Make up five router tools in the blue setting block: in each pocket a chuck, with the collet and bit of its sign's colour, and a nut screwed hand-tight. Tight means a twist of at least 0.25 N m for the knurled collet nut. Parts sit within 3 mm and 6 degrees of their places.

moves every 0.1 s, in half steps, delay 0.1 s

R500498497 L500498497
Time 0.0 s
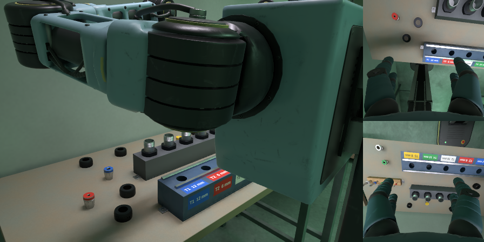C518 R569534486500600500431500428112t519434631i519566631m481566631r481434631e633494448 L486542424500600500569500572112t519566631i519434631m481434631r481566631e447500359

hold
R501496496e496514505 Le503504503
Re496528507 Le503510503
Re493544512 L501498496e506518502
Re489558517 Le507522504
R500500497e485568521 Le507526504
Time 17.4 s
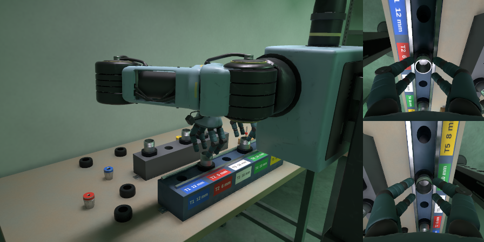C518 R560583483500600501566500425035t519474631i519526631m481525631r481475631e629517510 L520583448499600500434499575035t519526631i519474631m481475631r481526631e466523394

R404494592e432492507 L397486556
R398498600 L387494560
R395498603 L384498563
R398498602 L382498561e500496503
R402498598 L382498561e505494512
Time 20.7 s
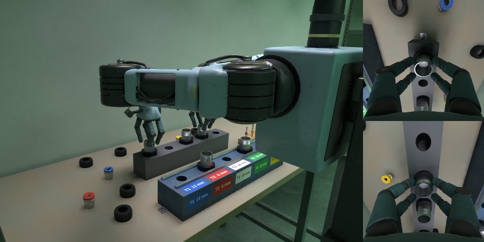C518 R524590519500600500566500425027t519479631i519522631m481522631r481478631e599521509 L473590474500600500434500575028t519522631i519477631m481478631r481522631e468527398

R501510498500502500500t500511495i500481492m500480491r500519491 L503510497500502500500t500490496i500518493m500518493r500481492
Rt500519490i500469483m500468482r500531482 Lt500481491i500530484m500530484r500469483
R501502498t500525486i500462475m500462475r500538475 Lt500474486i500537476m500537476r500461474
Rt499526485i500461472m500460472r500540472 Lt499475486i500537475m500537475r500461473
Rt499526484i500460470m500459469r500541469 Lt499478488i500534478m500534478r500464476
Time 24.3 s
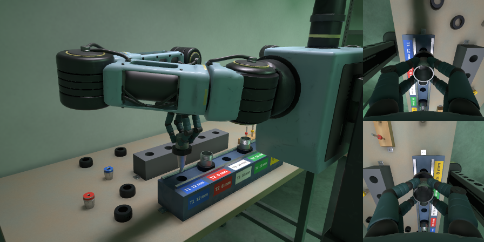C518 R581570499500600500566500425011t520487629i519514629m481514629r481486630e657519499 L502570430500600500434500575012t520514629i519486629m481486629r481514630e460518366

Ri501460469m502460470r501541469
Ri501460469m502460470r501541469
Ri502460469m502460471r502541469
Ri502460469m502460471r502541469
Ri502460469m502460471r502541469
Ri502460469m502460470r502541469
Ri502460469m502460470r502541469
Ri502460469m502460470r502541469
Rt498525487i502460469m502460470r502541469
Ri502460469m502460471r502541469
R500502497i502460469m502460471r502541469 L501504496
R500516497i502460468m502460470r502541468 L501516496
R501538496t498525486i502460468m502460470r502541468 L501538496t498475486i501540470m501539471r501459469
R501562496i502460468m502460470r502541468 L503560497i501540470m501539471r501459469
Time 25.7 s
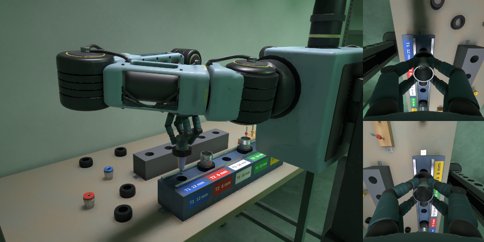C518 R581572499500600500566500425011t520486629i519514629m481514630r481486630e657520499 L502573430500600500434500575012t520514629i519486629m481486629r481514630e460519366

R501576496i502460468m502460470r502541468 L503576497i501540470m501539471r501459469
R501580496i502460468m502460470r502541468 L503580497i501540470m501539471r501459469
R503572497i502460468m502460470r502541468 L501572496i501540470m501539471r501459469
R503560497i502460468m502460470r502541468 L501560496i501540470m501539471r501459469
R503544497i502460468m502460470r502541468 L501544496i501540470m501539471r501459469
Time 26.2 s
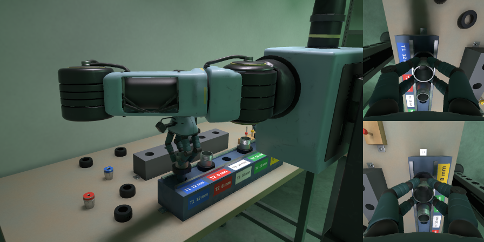C518 R581586499500600500566500425011t520486629i519514629m481514630r481486630e657522499 L502586430500600500434500575012t520514629i519486629m481486629r481514630e460524366

R501530496i502460468m502460470r502541468 L501530496i501540470m501539471r501459469
R500516497i502460468m502460470r502541468 L501516498i501540470m501539471r501459469
R500506497i502460468m502460470r502541468 Li501540470m501539471r501459469
Ri502460468m502460470r502541468 L501500498i501540470m502539471r501459469
Ri502460468m502460470r502541468 Li502540470m502539471r501459469
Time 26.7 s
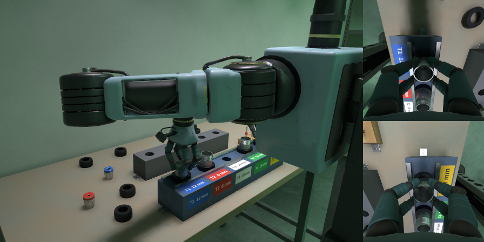C518 R581592499500600500566500425011t520486629i519514629m481514630r481486630e656523499 L502592430500600500434500575012t520514629i519486629m481486629r481514630e460527366

Ri502460468m502461470r502541468 Li502540470m502539471r502459469
Ri502460468m502460470r502541468 Li502540470m502539471r502459469
Ri502460468m502460470r502541468 Li502540470m502539471r502459469
R501502498t499513494i501477487m502477488r501524487 L501502496t499487494i501523488m501522488r501476487
R501500498t500501500i500501500m500501500r500501500 Lt500499500i500499500m500499500r500499500
Rt500498500i500502500m500502500r500498500 L500500497t500502500i500498500m500498500r500502500
R501498498t500496500i500504500m500504500r500496500 L500498497t500504500i500496500m500496500r500504500
Rt499493500i500506500m500507500r500493500 Lt499507500i500494500m500494500r500507500
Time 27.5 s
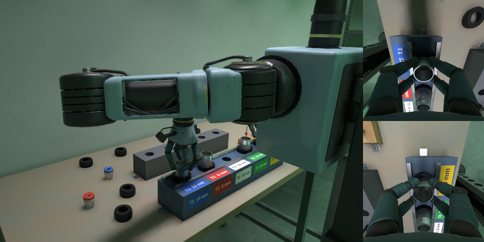C518 R581592499500600500566500425017t520484629i519517630m481517630r481482630e656523499 L502592429500600500434500575018t520517629i519483630m481483630r481518630e460527366

R500496497t499491502i500508501m500508501r500492501 L501496498t499509501i500492501m500492501r500508500
R500490497t499492502m500508501r500493501 L501490498i500493501m500492501
R500482497t499496501i500504501m500504501r500496501 L501482498t499503501i500496501m500495501
R501466498r500499500 L500466497m500498501r500501501
R501448498 L500448497t500500501
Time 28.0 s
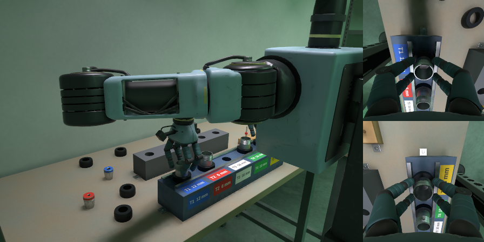C518 R581590499500600500566500425033t519475631i519525631m481525631r481475631e656523499 L502590429500600500434500575033t519525630i519475631m481475631r481525630e460527366

R515446513500504500500t500498500i500502500m500502500r500498500 L481444495t500502500i500498500m500498500r500502500e498470483
R540460536500510500500 L448460494t500502500r500502500
R570480563500516500500 L408478492t500502500
R591496582500520500500 L381492490
R602510594500520500500 L365500488
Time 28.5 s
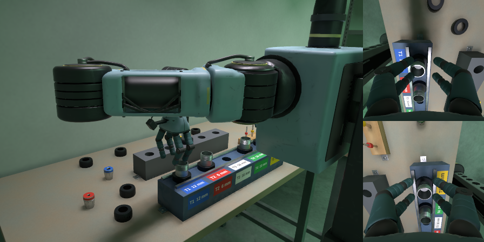C518 R587583505500600500562500421037t519473631i519526631m481527631r481473631e661523496 L494583429500600500434500575037t519527631i519473631m481473631r481527631e460523362

R606524598501522498500e550514443 L359504485
R602542594501522498500e537512455 L355508484
R594564585501522498500e524514468 L355512484
R576580568501522498500 L355520484
R554588547501522498500 L356532486
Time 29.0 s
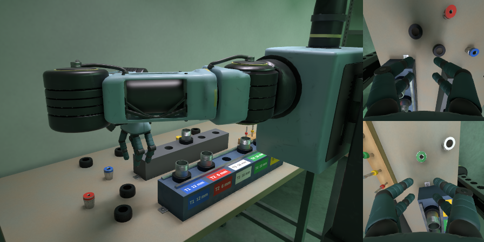C518 R606590523499600499550500413037t519473631i519527631m481527631r481473631e671525485 L467584427501600500434500575037t519527631i519473631m481473631r481527631e461523351

R534580528501522498500 L364546486
R517562514501522498500 L375562488
R506540505503518500500 L398574489
R503522500 L425578490
L454572493
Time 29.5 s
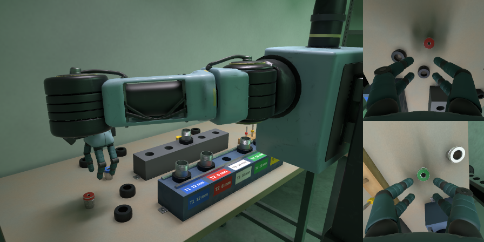C518 R611603528500600500537500407037t519473631i519527631m481527631r481473631e671525486 L441596425501600500434501575037t519527631i519473631m481473631r481527631e461526352

L477558497
L490540497
hold
hold
hold
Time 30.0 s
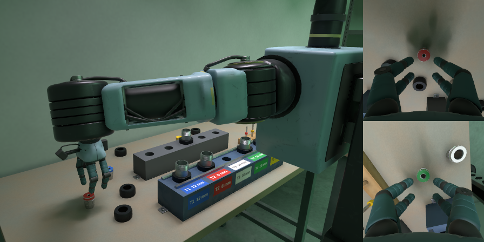C518 R611604528500600500536500407037t519473631i519527631m481527631r481473631e671525486 L438603424500600500434500575037t519527631i519473631m481473631r481527631e461529353

hold
hold
hold
hold
L503498500
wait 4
R501508498 L500510500
R501520498 L500520500
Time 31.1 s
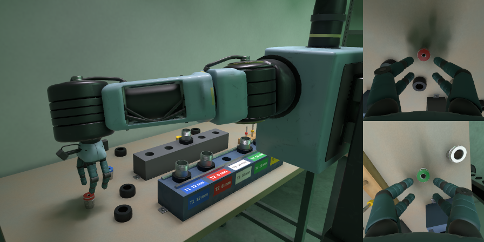C518 R611604528500600500536500407037t519473631i519527631m481527631r481473631e671525486 L438603424500600500434500575037t519527631i519473631m481473631r481527631e461529354

R501534498 L500536500
R501544498t500505500i500495500m500494500r500506500 L501542498t500495500i500505500m500505500r500494500
R501540498t500503499i500496499m500495499r500504499 L501540498t500497499i500504499m500504499r500496499e500506510
R501530498t500513497i500479494m500479494r500521494 L501530498t500487497i500521494m500521494r500479494
R501516498500502500500t500504500i500496500m500495500r500504500 L501518498500502500500t500496500i500504500m500504500r500496500
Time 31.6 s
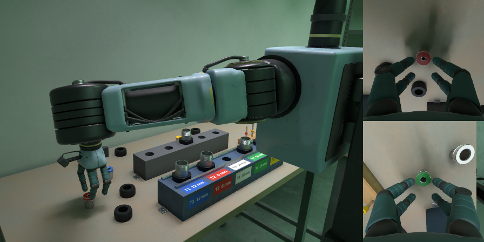C518 R611610528500600500536500407032t519476631i519524631m481524631r481476631e670526487 L438609425500600500434500575032t519524631i519476631m481475631r481524631e461531355

Rt500498501i500503501m500497501r500502501 Lt500502501i500498501m500502501r500498501
Rt500502500i500497500m500500501r500499501 Lt500503501m500499503r500502503
Rt500516494i500476490m500480491r500520491 Lt500488496i500519493m500516494r500484494
Rt500528487i500460477m500463477r500537477 Lt500474489i500537481m500534481r500466480
Rt500531484i500455470m500462471r500539471 Lt500467483i500546469m500541469r500459468
